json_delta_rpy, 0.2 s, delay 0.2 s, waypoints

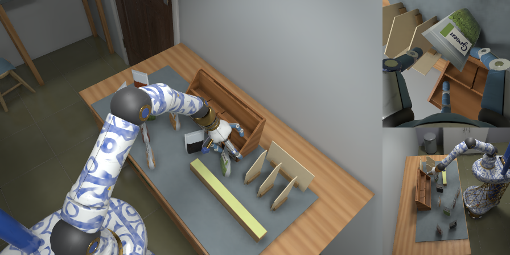R 661 9 138, 36 -44 -82, 42 87 -27, 103, tips 0 -59 147, 52 30 147, -52 30 147. Base. Camera 117 -352 1078, 41 45 -79, 74 -67 0

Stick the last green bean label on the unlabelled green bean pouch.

{"arm": {"position": {"x": 0.5, "y": 0.8, "z": -0.1}, "rotation": {"roll": 0.1, "pitch": -0.1, "yaw": 0.6}, "thumb": {"thumb_x": 0.0, "thumb_y": 0.0, "thumb_z": -0.3}, "index": {"index_x": -0.8, "index_y": -0.3, "index_z": 0.1}, "middle": {"middle_x": 0.1, "middle_y": 0.6, "middle_z": 0.0}}, "base": {"forward": 0.0, "left": -0.1, "turn_left": 0.0}}
